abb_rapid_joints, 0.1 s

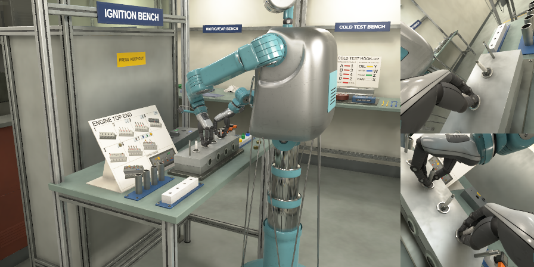R joints 13 31 -49 120 6 -74 41, 361 -109 105, -1 0 -100, 96 28 -1, 4, tips 11 39 123, 24 57 124, 6 58 123. L joints 69 1 -100 59 95 -101 -148, 364 59 106, -1 -1 -100, 88 -48 0, 0, tips 28 -44 122, 24 -56 126, 6 -50 123. Torso joints 450. Base. Camera -393 1513 572, 46 -85 -25, -88 -47 0
T_ROB_R: MoveAbsJ [13.5,31.0,-49.3,120.2,5.6,-73.7,41.4], vmax, fine, tool0;
T_ROB_R: g_MoveTo 3.7;
T_ROB_R: Set_thumb [10.6,39.0,123.1];
T_ROB_R: Set_index [24.0,57.0,124.2];
T_ROB_R: Set_middle [5.8,58.3,123.3];
T_ROB_L: MoveAbsJ [68.7,0.7,-100.1,58.8,94.8,-100.7,-147.8], vmax, fine, tool0;
T_ROB_L: g_MoveTo 0.0;
T_ROB_L: Set_thumb [27.7,-43.8,122.3];
T_ROB_L: Set_index [24.3,-56.3,125.8];
T_ROB_L: Set_middle [5.6,-49.6,123.1];
Set_torso [450.4];
Set_base [0.0,0.0,0.0];

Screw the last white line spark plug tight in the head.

T_ROB_R: MoveAbsJ [8.6,17.6,-46.8,117.6,-15.6,-90.6,59.5], vmax, fine, tool0;
T_ROB_R: g_MoveTo 0.0;
T_ROB_R: Set_thumb [19.6,57.0,116.1];
T_ROB_R: Set_index [21.6,48.9,121.6];
T_ROB_R: Set_middle [5.8,53.1,122.0];
T_ROB_L: MoveAbsJ [68.9,1.3,-100.2,59.4,94.6,-100.7,-147.0], vmax, fine, tool0;
T_ROB_L: Set_thumb [18.4,-57.7,116.6];
T_ROB_L: Set_index [21.2,-43.7,120.9];
T_ROB_L: Set_middle [5.8,-45.9,120.2];
Set_base [0.0,-0.1,0.0];
